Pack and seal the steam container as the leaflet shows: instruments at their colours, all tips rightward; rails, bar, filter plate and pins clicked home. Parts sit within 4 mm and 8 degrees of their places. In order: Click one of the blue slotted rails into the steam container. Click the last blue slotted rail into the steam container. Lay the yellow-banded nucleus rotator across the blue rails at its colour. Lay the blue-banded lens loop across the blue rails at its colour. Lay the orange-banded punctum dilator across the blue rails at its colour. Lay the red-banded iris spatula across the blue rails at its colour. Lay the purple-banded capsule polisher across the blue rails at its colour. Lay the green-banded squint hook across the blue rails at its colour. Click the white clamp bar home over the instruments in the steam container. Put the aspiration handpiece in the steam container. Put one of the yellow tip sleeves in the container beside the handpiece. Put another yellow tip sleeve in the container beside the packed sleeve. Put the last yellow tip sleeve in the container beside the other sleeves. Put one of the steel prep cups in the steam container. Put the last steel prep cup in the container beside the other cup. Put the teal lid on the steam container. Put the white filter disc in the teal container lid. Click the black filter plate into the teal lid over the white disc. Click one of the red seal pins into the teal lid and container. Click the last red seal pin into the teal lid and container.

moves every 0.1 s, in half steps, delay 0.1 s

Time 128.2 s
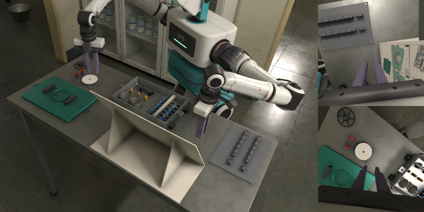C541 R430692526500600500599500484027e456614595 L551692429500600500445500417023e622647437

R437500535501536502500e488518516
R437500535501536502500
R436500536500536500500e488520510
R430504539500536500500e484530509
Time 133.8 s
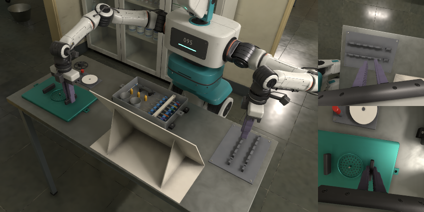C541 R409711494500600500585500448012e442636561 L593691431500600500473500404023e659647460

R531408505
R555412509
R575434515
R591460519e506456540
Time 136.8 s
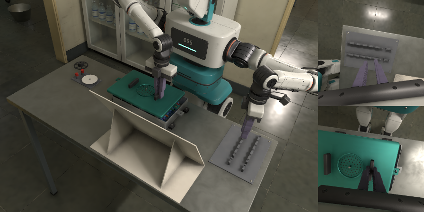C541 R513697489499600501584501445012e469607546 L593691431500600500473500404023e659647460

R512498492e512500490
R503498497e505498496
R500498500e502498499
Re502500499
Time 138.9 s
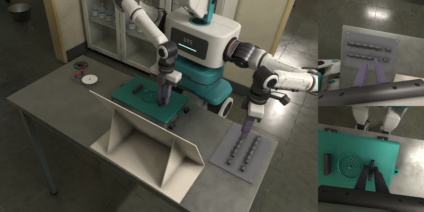C541 R516703487499600500584501445022e472610541 L593692431500600500473500404023e659647460

R496434501500498500540
R487416506500496500540
R464432519502484499536
R441458532502470499500e458492550
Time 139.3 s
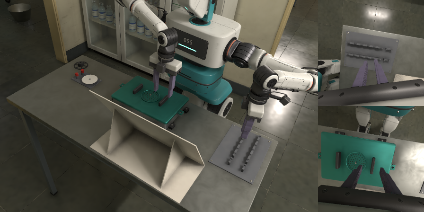C541 R514688488499600500585501448062e471605546 L593691431500600500473500404023e659647460

R428482538500464500500
R424494539500464500500
R424500539502464499500
R424502539502464501500
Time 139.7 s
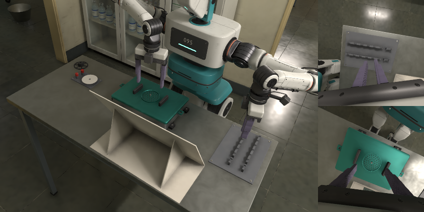C541 R498684497500600500596500473098e460606558 L593691431500600500473500404023e659647460

R425502541501464502500
R427500541500464500500
R424498539500464500500
R424500539501466502500e470522559
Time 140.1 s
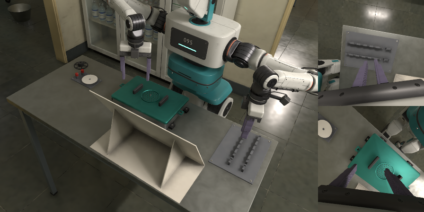C541 R482684506500600500600500500098e449612571 L593691431500600500473500404023e659647460

R426500539502466501500e473522558
R426500539502464499500e475526557
R424502539500464500500
R425500541501464502500
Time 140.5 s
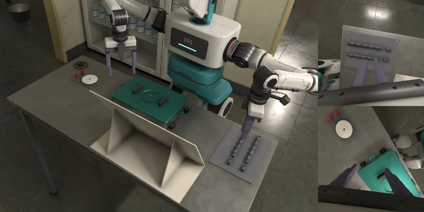C541 R463685516500600500595500531098e441620588 L593691431500600500473500404023e659647460

R425498541501464502500
R424500539501464502500
R424502539502464501500
R426500539502464499500
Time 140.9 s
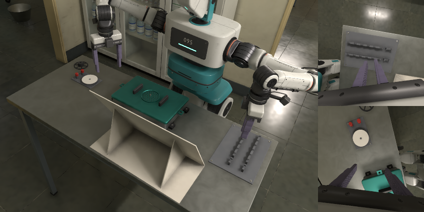C541 R447684525500600500583500556098e438627599 L593691431500600500473500404023e659647460

R426498539500464500500e499518540
R426500539501464502500
R437502533501464502500
R450510527500466500500
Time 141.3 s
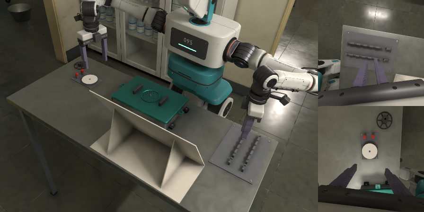C541 R433684533500600500567500574098e438630606 L593691431500600500473500404023e659647460

R454532522501476502500
R458558521501486502500
R473582514
R491592505
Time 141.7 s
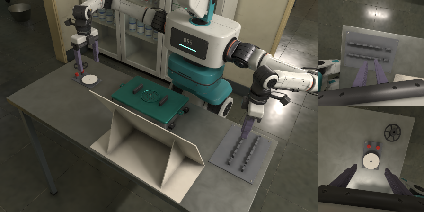C541 R423694538500600500555500584098e438636610 L593691431500600500473500404023e659647460

R500576500e497518505
R500548500e499508504
R500522500e500502500
R500508500
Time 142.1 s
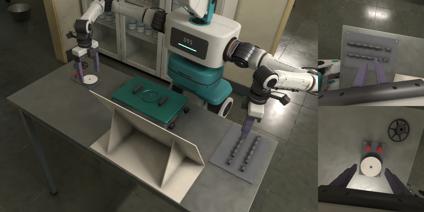C541 R423708538500600500555500584098e437640612 L593691431500600500473500404023e659647460

hold
hold
R500508500
R498516501
R498520501
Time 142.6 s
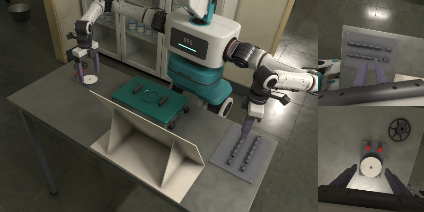C541 R423710538500600500555500584098e437641612 L593691431500600500473500404023e659647460

R500518500500500500460
R500512500500500500460
R500506500500500500460
hold
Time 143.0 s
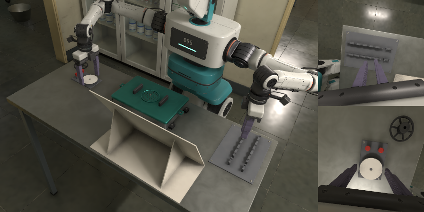C541 R423713538500600500555500584098e437642612 L593691431500600500473500404023e659647460

R500500500500500500460
R500500500500500500460
R500500500500500500490
R500500500500500500490
R500500500500500500490
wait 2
R502480499
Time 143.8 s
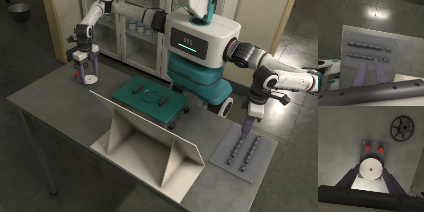C541 R423713538500600500555500584079e437642612 L593691431500600500473500404023e659647460

R506456498
R516430491
R532414482
R554418471
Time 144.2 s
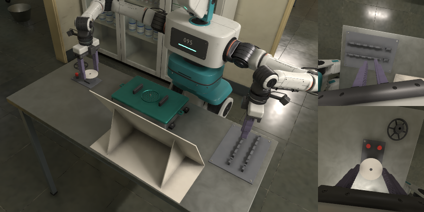C541 R425702537500600499555501584079e437640611 L593691431500600500473500404023e659647460

R575436463e502460464
R589458457e503458455
R596478451e503464447
R598492450e504470443
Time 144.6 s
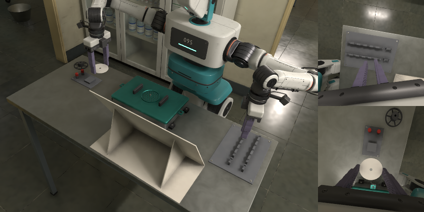C541 R442689528499600500555500584079e438631604 L593691431500600500473500404023e659647460

R598498450e507472438
R600500450e511472432
R600500450e516472426
R600500450e521472423
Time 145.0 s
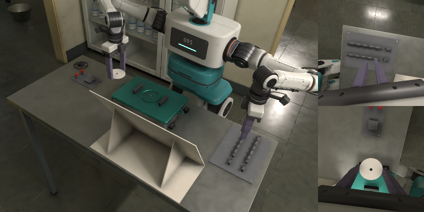C541 R464689517499600500555500584079e439624589 L593692431500600500473500404023e659647460

R600502450e527474421
R600504450e532478419
R598508450e538482418
R594520451e541488419
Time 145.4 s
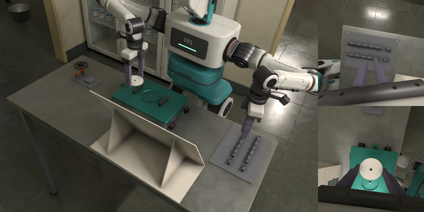C541 R486689505499600500555500584079e445618571 L593691431500600500473500404023e659647460

R585534456e540498423
R556540471e526508446
R527538486e510512472
R509524495
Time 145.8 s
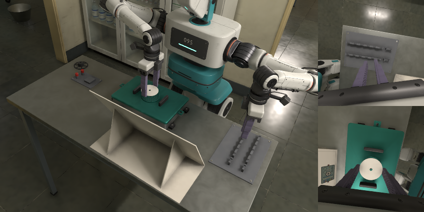C541 R501696497499600501555500584079e453617554 L593691431500600500473500404023e659647460

hold
hold
hold
R498506499
R498514499
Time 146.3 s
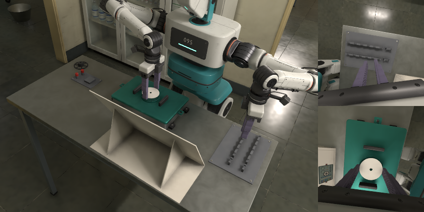C541 R502698497500600500555500584079e454618553 L593691431500600500473500404023e659647460

R499518498
R500516500
hold
hold
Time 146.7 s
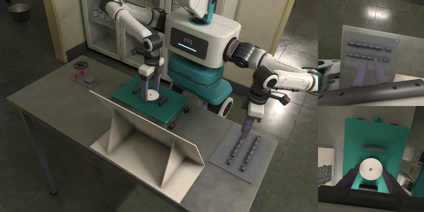C541 R502702497500600500555500584079e453620552 L593691431500600500473500404023e659647460

hold
R500500500500500500511
hold
hold
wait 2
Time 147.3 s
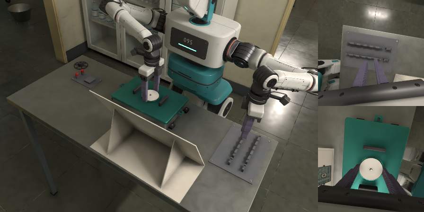C541 R502702497500600500555500584089e453620552 L593691431500600500473500404023e659647460

hold
R498490501
R495472504
R481454514500498500464
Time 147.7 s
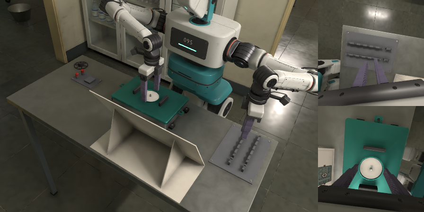C541 R501700497500600500555500584090e453619553 L593691431500600500473500404023e659647460

R458442533500494500500
R436446550500490500500
R422462561502490499500e460502589
R415482565502490499500e461512595
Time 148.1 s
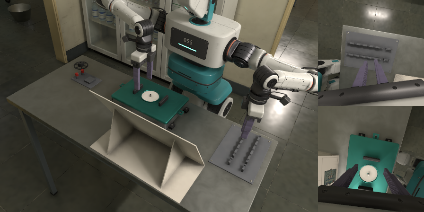C541 R491689505500600499550501587081e448617564 L593691431500600500473500404023e659647460

R412494568502490501500e464524596
R412498568502490501500e470530595
R412500568502490501500e475534593
R412500568502490501500e484536592
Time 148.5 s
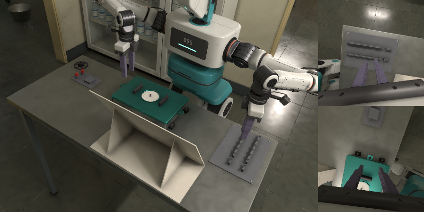C541 R472687520501600499543500590054e440622586 L593691431500600500473500404023e659647460

R412502568501490502500e491540588
R412502568501490502500e498540584
R412500568502490501500
R410500569502490501500
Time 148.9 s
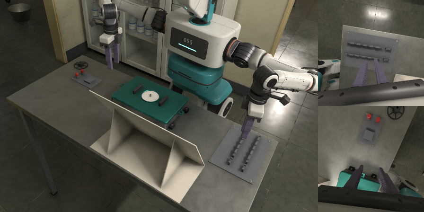C541 R453687536501600499536501593054e438631607 L593691431500600500473500404023e659647460

R410500569502490501500
R410502569502490501500
R411502566501490502500
R411502566501490502500
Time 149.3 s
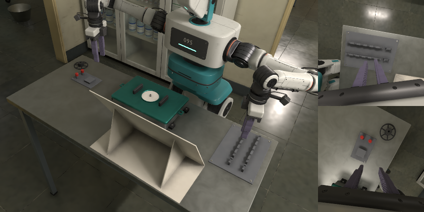C541 R433687551501600499529500596054e440640621 L593691431500600500473500404023e659647460

R410504569502490501500
R411516566503490503500
R414530563501490504500
R425550556501490502500
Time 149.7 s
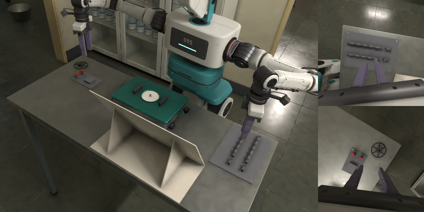C541 R415690566501600500521500598054e444646629 L593691431500600500473500404023e659647460

R440574545501492502500
R460578528
R481562514
R493538504
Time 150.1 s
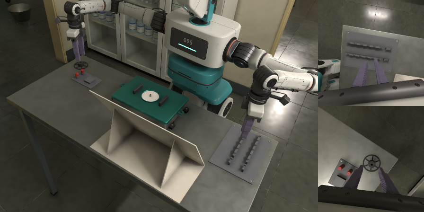C541 R404704574501600500516500599054e446651634 L593691431500600500473500404023e659647460

R498516501
hold
hold
R498514501
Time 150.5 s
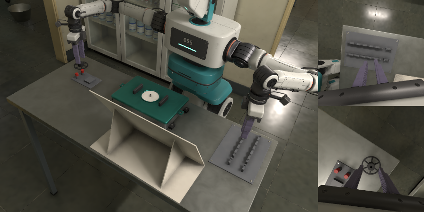C541 R403708575500600500516500599054e447652635 L593691431500600500473500404023e659647460

R496530501
R496536501
R498532501500500500460
R500520500500500500460
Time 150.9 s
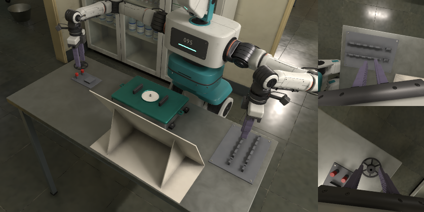C541 R403714575500600500516500599054e447653635 L593691431500600500473500404023e659647460

R500508500500498500460
R500502500
hold
R500500500500500500463
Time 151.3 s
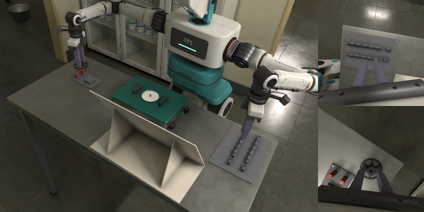C541 R403716575500600500515500599031e447653635 L593691431500600500473500404023e659647460

hold
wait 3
R502480499
R504456499
R514428490500502500500
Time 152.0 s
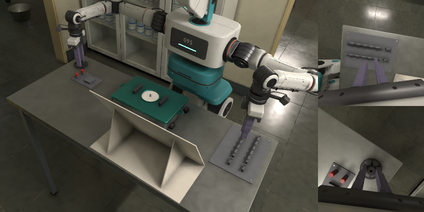C541 R403713575500600500516500599031e447653636 L593691431500600500473500404023e659647460

R525412480502504499500
R544414466502506499500
R561428453500510500500
R575452442500510500500
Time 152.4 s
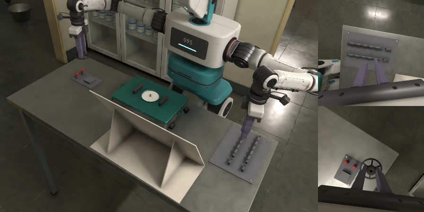C541 R410695569499600500519500598031e445650633 L593691431500600500473500404023e659647460

R583472436499510498500
R586488433499510498500
R588498432499510498500e485474463
R590502431499510496500e485470456
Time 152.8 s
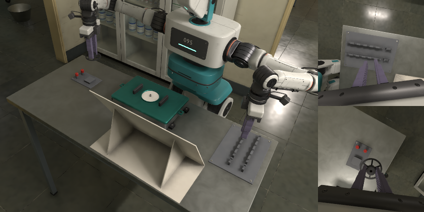C541 R428689555499600500527500596031e442646626 L593691431500600500473500404023e659647460

R590500430499510496500e484468446
R588502430499512498500e484468434
R588502432499512498500e488466431
R590502431498510499500
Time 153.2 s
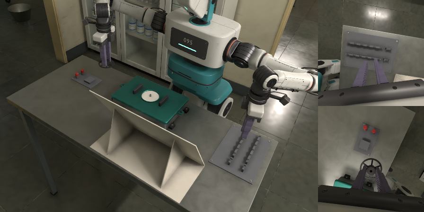C541 R450689538499600501536499593031e437637609 L593691431500600500473500404023e659647460

R590500430498510499500
R590500430499512496500
R590502430499512496500e510462407
R590502430498510499500
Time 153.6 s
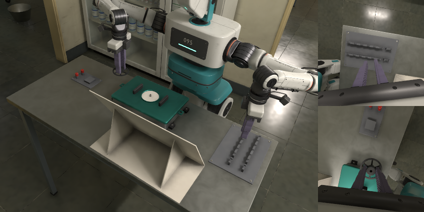C541 R467689524500600501543499590031e437631595 L593691431500600500473500404023e659647460

R588500430498510499500
R590504430498510499500
R587508428498510499500
R586516431498512499500e544484408
